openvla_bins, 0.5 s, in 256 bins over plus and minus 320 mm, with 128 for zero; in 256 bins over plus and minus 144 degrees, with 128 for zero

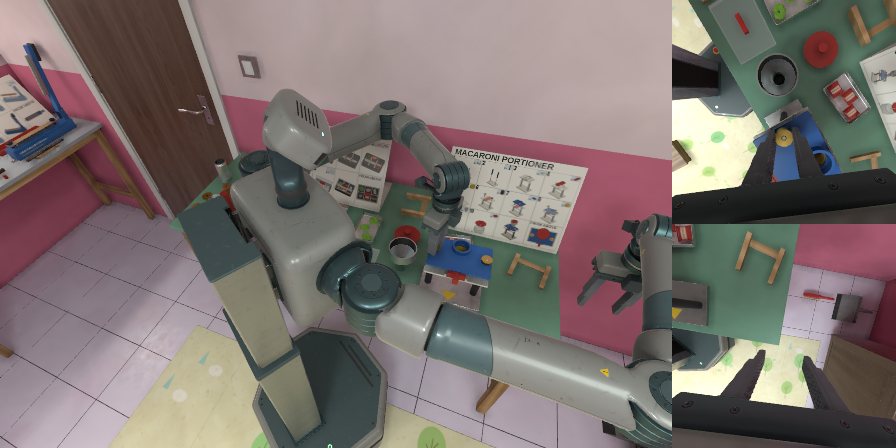R 648 197 840, 7 68 73, 93 22 -29, 63. L 292 66 1001, 7 69 73, 67 -57 47, 27. Base. Camera 987, -7 -68 -73

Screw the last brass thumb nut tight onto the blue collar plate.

128 128 128 128 128 128 126 128 128 128 128 130 130 0 128 128 128
